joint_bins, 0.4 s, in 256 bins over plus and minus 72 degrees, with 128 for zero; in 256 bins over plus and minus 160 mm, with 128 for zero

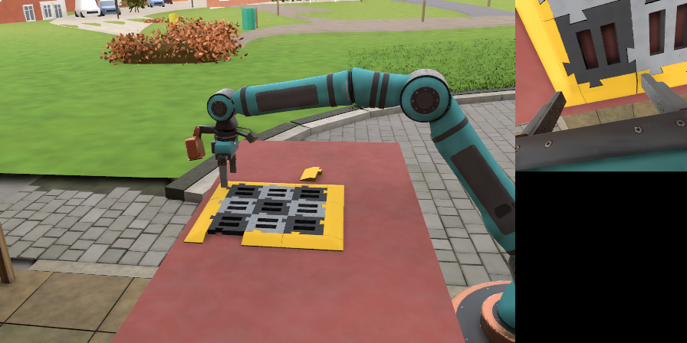R joints 0 30 69 0 81 -6, 954 -1 860, 0 0 -100, -11 99 0, 110. Base. Camera 468 1278 1407, 27 -89 -37, -96 -28 -4

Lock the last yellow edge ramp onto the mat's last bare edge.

136 115 146 128 123 122 255 128 128 128
